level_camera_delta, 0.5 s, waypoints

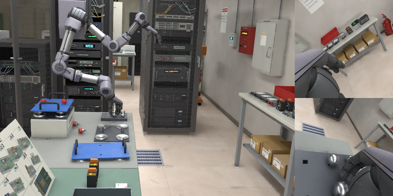R -203 623 2116, 0 100 0, 58 0 81, 39, tips 15 20 124, 23 74 126, 5 74 125, -11 40 66, -27 37 59. L 50 162 2585, 0 100 0, -99 0 -14, 96, tips 15 12 123, 26 -105 124, 5 -106 125, -16 -106 122, -40 -102 103. Base. Camera 668, 1 23 97, 100 -4 0

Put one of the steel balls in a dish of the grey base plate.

R500510500500500500491t500505500i499494500m500495500r500500500l500500499 L500500500 B500500500
